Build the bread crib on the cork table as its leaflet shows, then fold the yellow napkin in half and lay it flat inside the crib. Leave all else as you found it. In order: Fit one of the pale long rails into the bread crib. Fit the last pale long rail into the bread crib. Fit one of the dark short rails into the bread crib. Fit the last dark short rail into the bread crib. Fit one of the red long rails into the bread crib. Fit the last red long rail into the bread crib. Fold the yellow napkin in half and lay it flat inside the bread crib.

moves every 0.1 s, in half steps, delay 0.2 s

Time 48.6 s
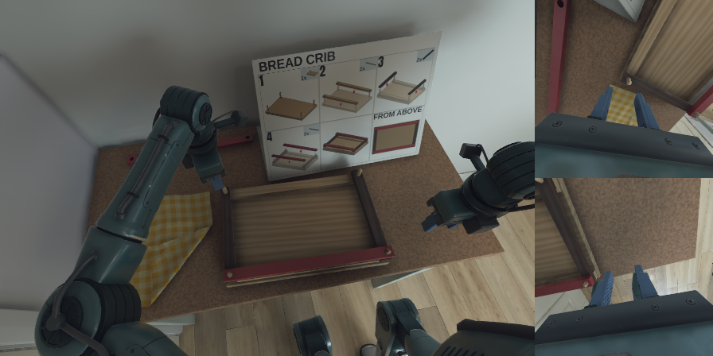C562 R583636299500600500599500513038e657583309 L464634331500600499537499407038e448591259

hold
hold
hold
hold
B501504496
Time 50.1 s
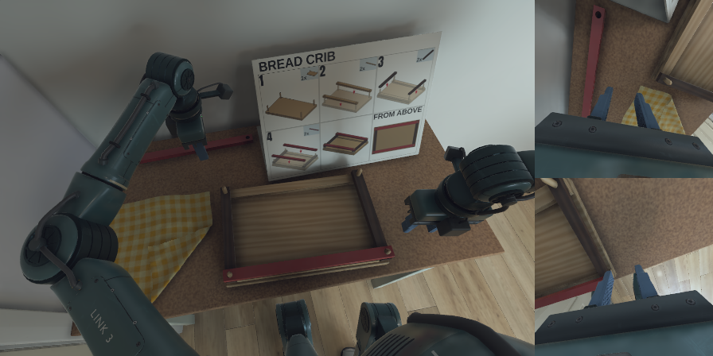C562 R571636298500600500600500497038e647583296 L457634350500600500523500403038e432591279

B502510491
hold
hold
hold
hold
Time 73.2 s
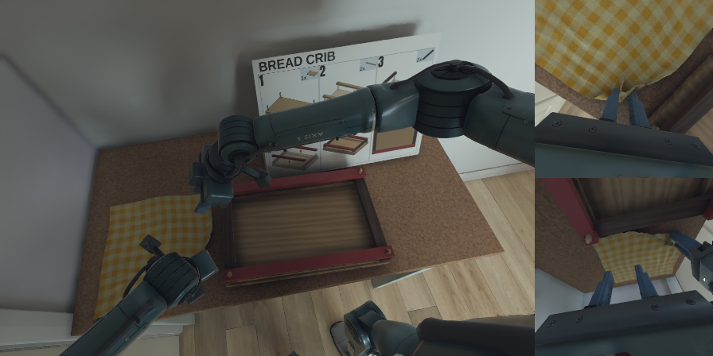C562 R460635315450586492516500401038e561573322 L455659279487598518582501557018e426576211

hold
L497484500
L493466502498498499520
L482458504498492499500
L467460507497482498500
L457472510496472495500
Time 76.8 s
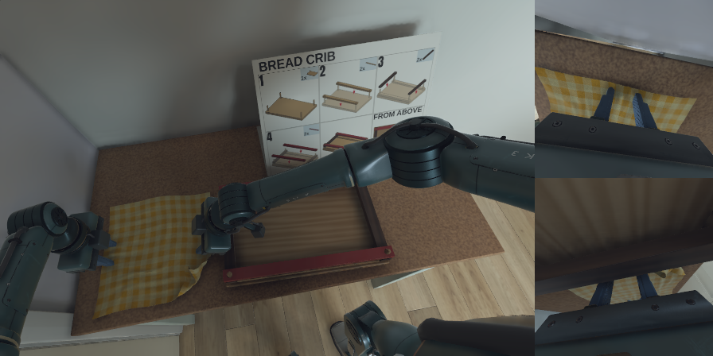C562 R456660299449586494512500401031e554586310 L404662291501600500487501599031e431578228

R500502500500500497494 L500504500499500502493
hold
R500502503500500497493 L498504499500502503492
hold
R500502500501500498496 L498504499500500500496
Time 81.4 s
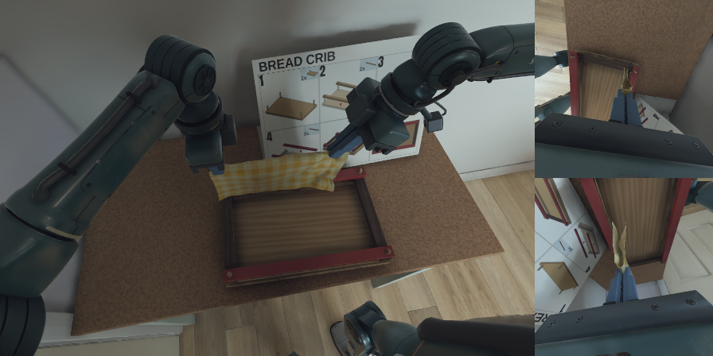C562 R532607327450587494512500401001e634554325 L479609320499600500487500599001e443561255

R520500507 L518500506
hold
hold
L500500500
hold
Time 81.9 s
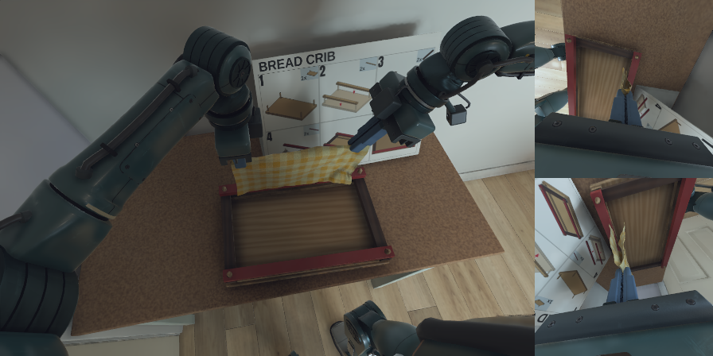C562 R538607329451587494513500401001e639553322 L485609321499600500487500599001e446560258

hold
hold
hold
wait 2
R502504484494498501500 L501504486496500499500
R504508465490496500500e504496498 L504508465490500500500
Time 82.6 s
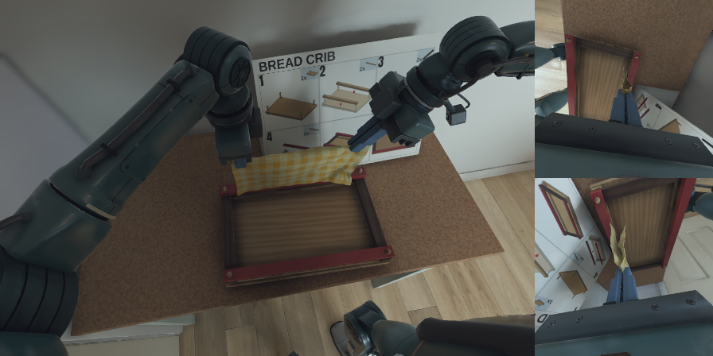C562 R538607329451587494512500401001e639553322 L485609321499600500487500599001e446561258

R507514445491494498500 L508514443488500499500
R510516427490492497500 L510518427487500497500
R513520417488494499500 L510520417487500497500
R512522419488494499500 L510520417487500497500
R511522420488494499500 L512522419486500499500
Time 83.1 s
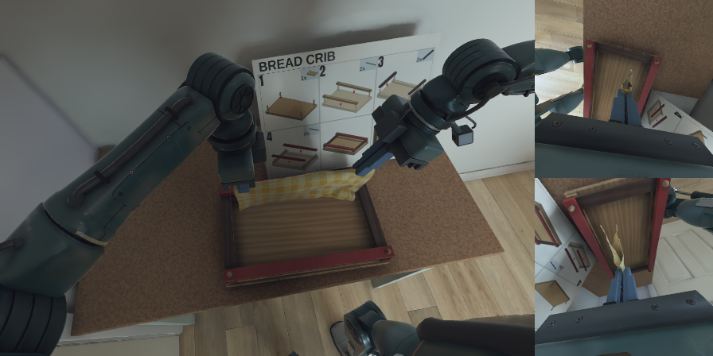C562 R540611313452586484517491402001e641554321 L487613306501600490487510599001e441565252

R510522425488494499500 L510524425486500499500
R508530443493496500500 L506530446
R504538468 L503538470e493514482
R500544493 L500544493e500514493
R499548512 L499546512e509516502
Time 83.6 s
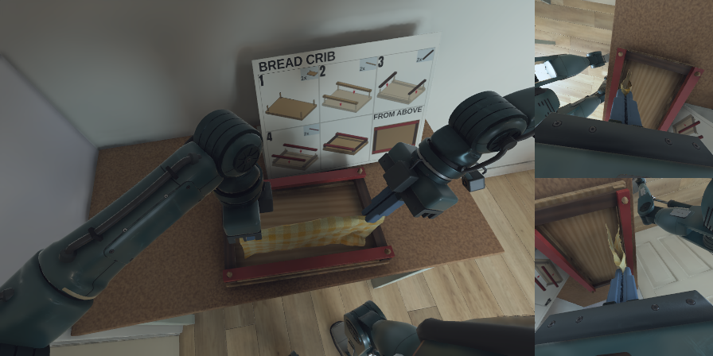C562 R542619296453585476521484404001e641558320 L489621289502598482487518597001e437570244

R497546530 L497546530e516514512
R496544545 L494544544
R493544548504502501500 L493544548504500501500
R493544548510504500500 L493544548512500501500
R495546546512506501500e488508506 L495546546514500501500
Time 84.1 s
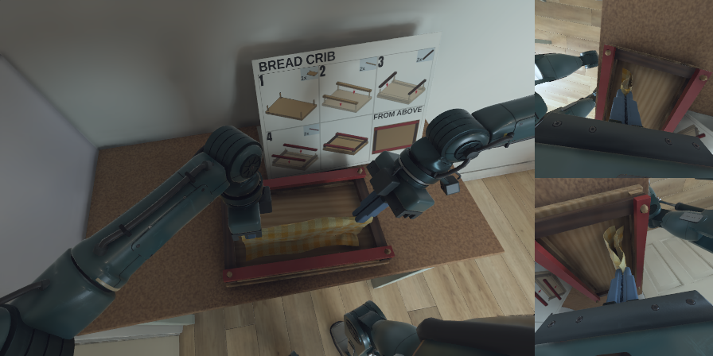C562 R541632304453585477521485403001e638562321 L488633297501598482487518598001e441574248

R494546544512506501500 L493546545513500503500
R493548545512506501500 L493548545513500503500
R494548544512508501500 L494548544513500503500
R494546544512508501500 L494548544514500501500
R494544544509506502500 L494544544512500501500
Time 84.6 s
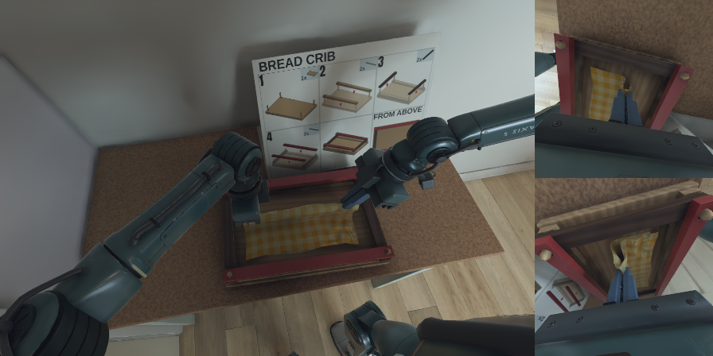C562 R539645317451587489515496401001e634566322 L486646309500600494487506599001e447579250

R494538538506504502500 L495538536507500500500
R497530528 L497530528
R499516514 L499514514
L501504506
L500500500
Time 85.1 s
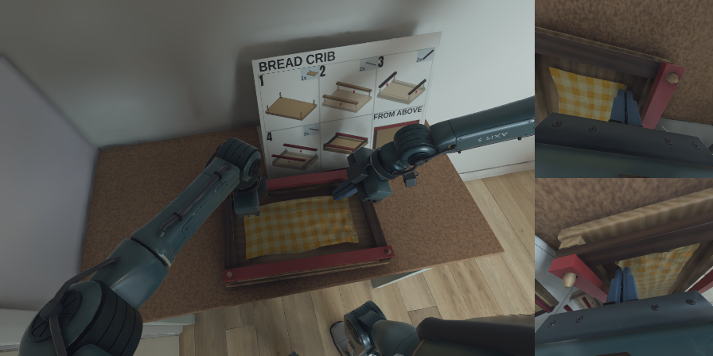C562 R538654326450586494512500401001e631570323 L485655318499600500487500599001e452582253

hold
R500500500500500500513 L498500499500500500513
hold
L500500500
hold
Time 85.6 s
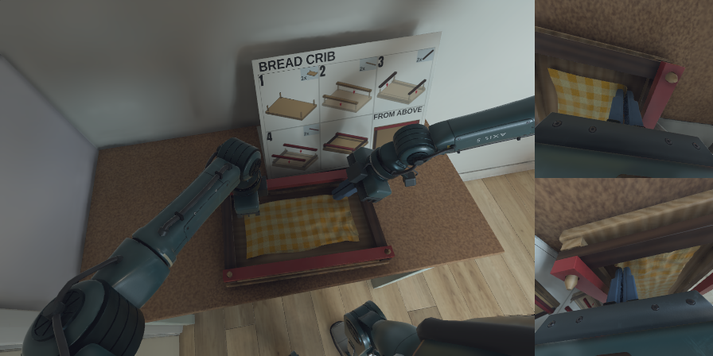C562 R538654325450586494512500401011e631570323 L485655318499600500487500599013e452582253

hold
R500498500 L500498500
R500494500 L502494501
R499482504 L499482504
R498470506 L499470504e491482506
R500452503 L499452502e485474503
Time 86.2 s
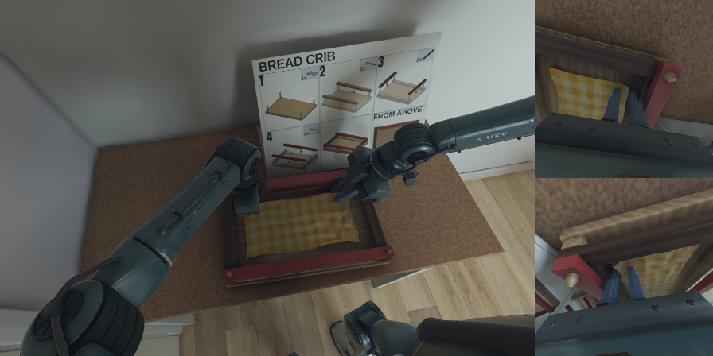C562 R538652326450586494512500401014e631569323 L485653318499600500487500599014e452581253

R501438496500500500540 L500438497500500500540e480472500
R501424488 L503424487e474470495
R503418477 L503418477e469468491
R505416471 L503416472
R505422471 L505422471
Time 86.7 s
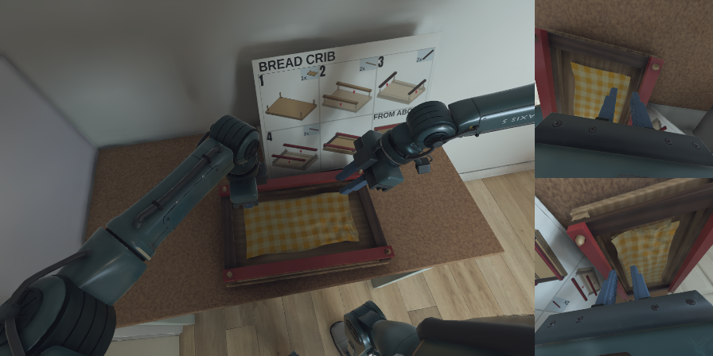C562 R539632323450586495512501401038e637562322 L486633315499600501487499599038e446573253

R503440477 L503440477
R501462486 L502462484
R500482493e502486501 L500482493
hold
hold
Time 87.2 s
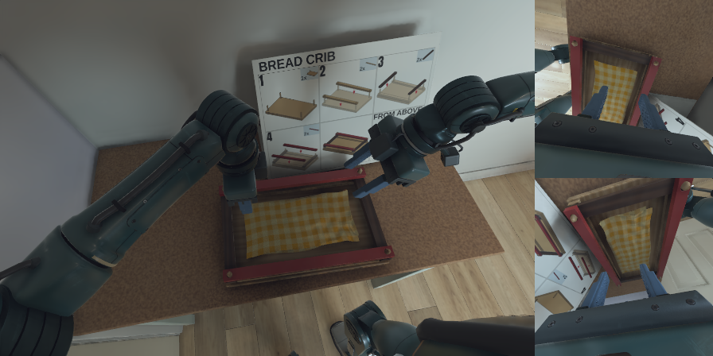C562 R539620318450586495512501401054e640556321 L486621311499600500487499599054e441568251

hold
hold
hold
L500500500
hold
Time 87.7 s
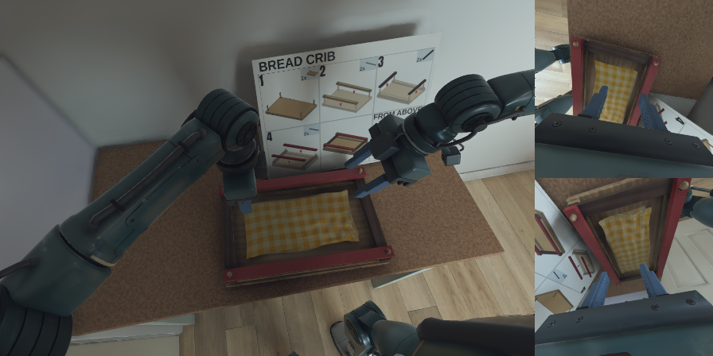C562 R539620318450586494512500401054e640556321 L486622311499600500487500599054e441568251

hold
hold
hold
hold
hold
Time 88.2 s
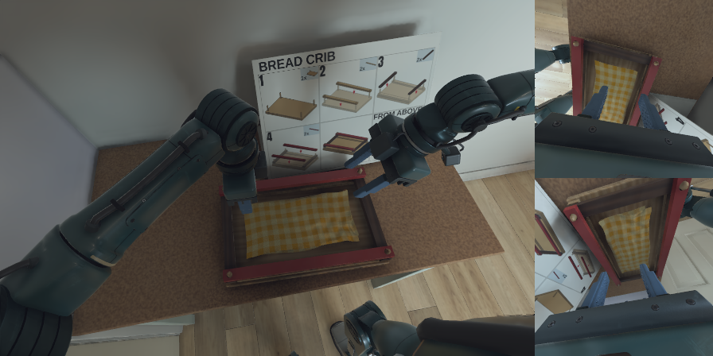C562 R539620318450586494512500401054e640556321 L486622311499600500487500599054e441568251

done
